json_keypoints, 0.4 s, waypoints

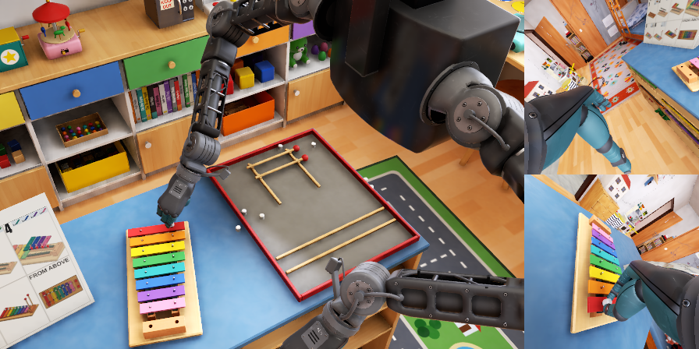R 451 -256 65, 22 -23 -95, 81 59 4, 2, tips 15 34 124, 16 57 125, 6 45 63, -10 43 56. L 429 318 239, 0 0 -100, -100 0 0, 96, tips 15 12 123, 21 -106 124, 4 -106 125, -13 -107 122. Camera 716 664 1171, -36 -61 -71, -86 50 1
{"right": {"points": [424.9, -228.0, 178.4, 442.5, -262.4, 64.3, 460.5, -249.3, 65.2], "thumb": [15.2, 33.7, 123.9], "index": [15.9, 57.0, 125.4], "middle": [6.4, 45.0, 62.6], "ring": [-10.1, 43.0, 55.6]}, "left": {"points": [429.0, 318.4, 358.7, 370.9, 318.4, 238.8, 486.9, 318.4, 238.7], "thumb": [15.1, 12.0, 123.1], "index": [21.1, -105.6, 124.2], "middle": [4.0, -106.2, 125.3], "ring": [-12.5, -106.9, 121.5]}}

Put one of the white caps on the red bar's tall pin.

{"right": {"points": [425.3, -227.9, 182.5, 443.3, -261.5, 68.3, 459.4, -249.8, 69.1], "thumb": [16.9, 47.2, 120.1], "index": [18.6, 43.8, 120.8], "middle": [6.4, 45.0, 62.4], "ring": [-10.1, 42.2, 56.1]}, "left": {"points": [428.8, 318.7, 358.8, 370.6, 318.8, 238.9, 486.6, 318.8, 238.8]}}
